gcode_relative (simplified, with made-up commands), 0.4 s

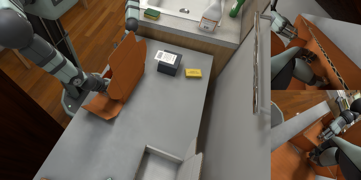R 422 -205 59, 13 -10 -99, 4 99 -9, 0, tips 12 36 104, 19 42 105, 3 43 105, -9 35 99. L 429 -43 14, 11 1 -99, -7 100 0, 64, tips 12 -3 104, 16 -80 105, 4 -78 105, -11 -79 102. Base. Camera 737 -546 773, -23 49 -84, 90 43 0

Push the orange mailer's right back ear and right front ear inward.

T1 G91 G1 X0.4 Y-15.3 Z13.5 A0.0 B0.0 C0.0 S0.4
T2 G91 G1 X0.4 Y-0.3 Z-0.3 A0.0 B0.0 C0.0 S64.0
